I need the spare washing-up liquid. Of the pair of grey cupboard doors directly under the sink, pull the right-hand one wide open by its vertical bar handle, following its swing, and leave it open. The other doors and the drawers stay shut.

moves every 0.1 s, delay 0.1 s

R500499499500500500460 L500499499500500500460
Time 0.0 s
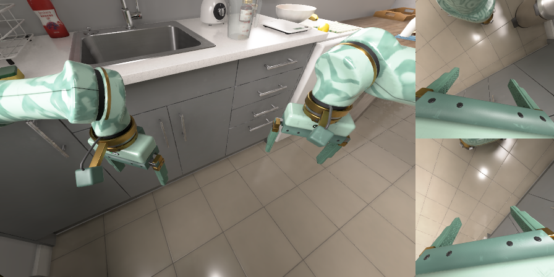C547 R553578307500600500405500530110e607525260 L459584298499600500405499530110e388541300

R499500500501499500460 L501501503502499500460
R498501502504497501460 L503504508505498500460
R498503504507494501468 L505508513508497499472
R497504505509492502500 L508511519511496499500
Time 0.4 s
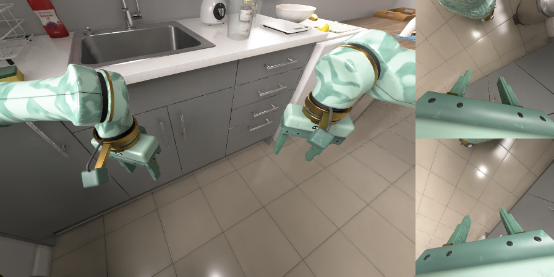C547 R553579308499600504404498527050e608526260 L460586300499600505404498528045e389541300

R496505506511490502500 L509514525514495499500
R495505507512488503500 L510515528517495499500
R494505508514488503500 L510516530518494499500
R494506508514488503500 L509516531518494499500
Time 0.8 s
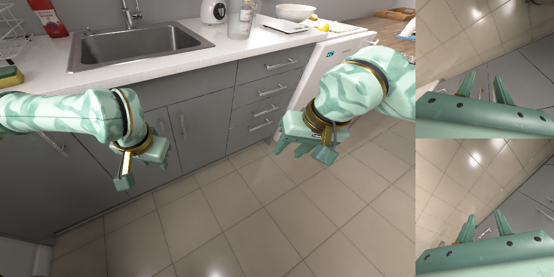C547 R551581311494598520401492511042e611529258 L464592311499597525402494520042e392546302

R494506508513488503500 L508515532518494499500
R493506508513488503500 L508515532518494498500
R493505508514488503500 L508514532518494498500
R493505508514488503500 L508515532518494499500
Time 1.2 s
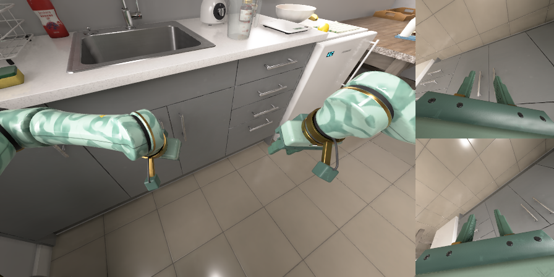C547 R548584315484591539401488489042e615536253 L468600327497586551401491508042e398556304

R493506508514488503500 L508514532518494499500
R493506508514488503500 L506514532517495499500
R493505508514487503500 L505514533517495499500
R492505508513488503500 L505514533518494499500
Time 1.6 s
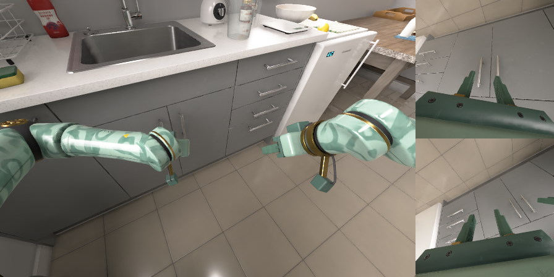C547 R545587319472581552406489468042e619543249 L471606341492571570400491497042e403564304

R492506508513488503500 L505513534518494498500
R492506508514488503500 L505514535518494499500
R493505507513489503500 L504513532517495499500
R493504506512490502500 L503512529515496499500e516509502
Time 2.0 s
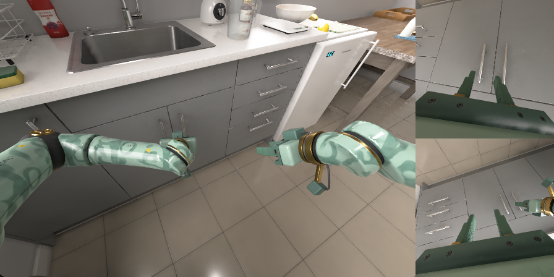C547 R541590323459568561414493450042e620550245 L473613355486551585401495486042e409571304

R494503505510491502500 L502509525513496499500e515506503
R495503505508493502500 L502507521511497499500e514506503
R496503504507494502500e501503498 L502506517509497499500e512506502
R496502502506495501500e501498499 L501505513507498499500
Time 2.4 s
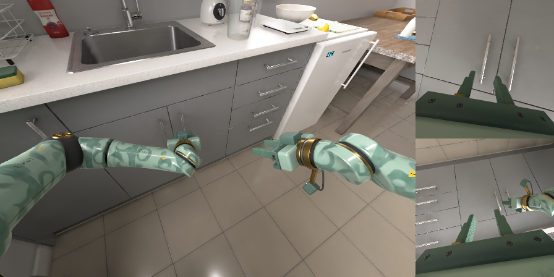C547 R539591325451559564420498440042e620553243 L474616365481537591402499481042e415574305

R498500501504497501500 L501503509505499500500
R498500501502498501500 L500502506503499500500
L500501504502499500500
R499500500501499500500 L500500502
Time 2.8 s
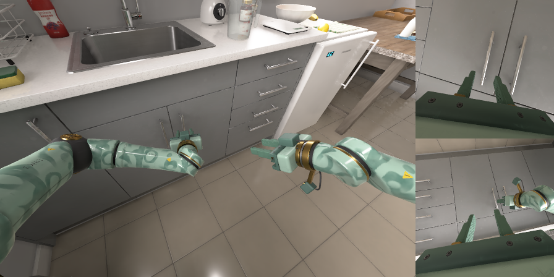C547 R538592326448556564422499437042e620553243 L474618368480532593402500479042e418575305

L500499501501500500500
hold
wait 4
R500499499 L499499499
hold
